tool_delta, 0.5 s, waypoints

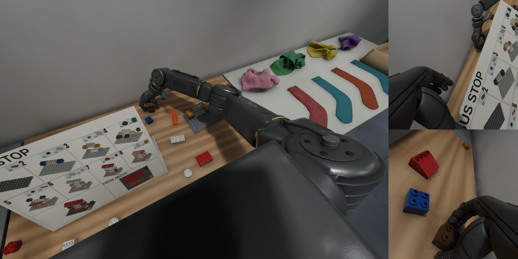R -229 541 447, 0 100 0, -99 0 -17, 44, tips 12 11 104, 20 67 105, 5 68 105, -9 34 56, -18 33 50. L -485 243 56, 0 100 0, -14 0 -99, 81, tips 13 10 103, 18 -89 104, 3 -90 105, -11 -90 102, -24 -88 86. Base. Camera 561, 0 86 50, 100 0 0

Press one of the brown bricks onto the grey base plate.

R500500500500500500469t500512500i500490500m500488500r500500500l500500500 L500500500500500500500 B500500500
